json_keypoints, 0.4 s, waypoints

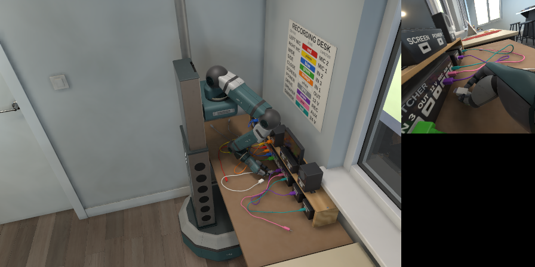R 263 -231 19, 81 -19 -56, -23 -97 0, 8, tips 16 31 124, 16 61 125, 6 45 62. Base. Camera -246 -1338 1219, 11 79 -60, 97 -21 -9
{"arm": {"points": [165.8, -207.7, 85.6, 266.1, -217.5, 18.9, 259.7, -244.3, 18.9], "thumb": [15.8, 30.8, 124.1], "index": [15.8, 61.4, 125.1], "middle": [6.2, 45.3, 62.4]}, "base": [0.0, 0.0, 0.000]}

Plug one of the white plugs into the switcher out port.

{"arm": {"points": [165.1, -199.8, 92.1, 264.1, -213.0, 24.7, 259.4, -232.4, 24.7], "thumb": [16.0, 38.2, 122.0], "index": [16.8, 54.6, 122.9], "middle": [6.1, 45.3, 62.3]}, "base": [0.2, 0.0, 0.000]}
